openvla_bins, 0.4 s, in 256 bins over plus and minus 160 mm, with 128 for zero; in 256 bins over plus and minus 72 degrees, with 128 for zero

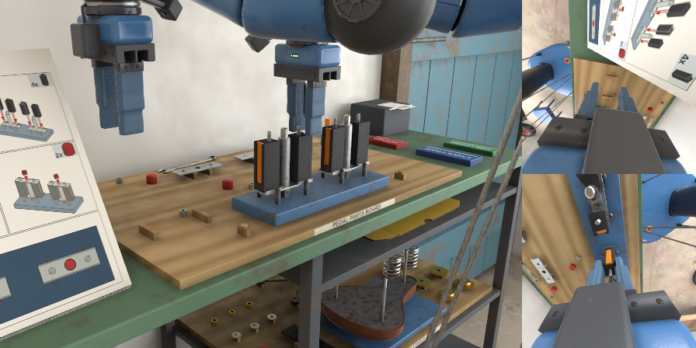R 69 -77 823, 0 95 30, 66 22 -71, 24. L -170 -65 639, -1 95 30, -67 -23 71, 38. Base. Camera 311, 1 -95 -30

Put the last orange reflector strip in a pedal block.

130 113 133 128 128 128 66 128 128 128 128 128 128 103 128 128 128
